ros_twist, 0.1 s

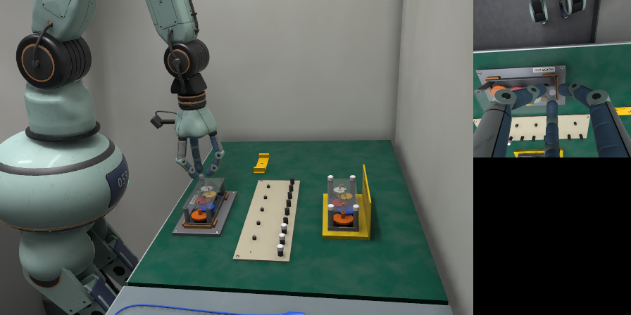R 283 -73 76, 0 0 -100, 67 74 0, 21, tips 0 -19 147, 16 9 146, -16 9 146. Base. Camera 426 -980 475, -6 92 -38, 100 3 -8

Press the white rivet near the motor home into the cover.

twist: {linear: {x: -0.001, y: 0.001, z: 0.015}, angular: {x: 0.00, y: 0.00, z: 0.00}}
gripper: {position: 0.021}
thumb: {thumb_x: 0.000, thumb_y: 0.000, thumb_z: 0.000}
index: {index_x: 0.000, index_y: 0.000, index_z: 0.000}
middle: {middle_x: 0.000, middle_y: 0.000, middle_z: 0.000}
cmd_vel: {linear: {x: 0.000, y: 0.000}, angular: {z: 0.00}}
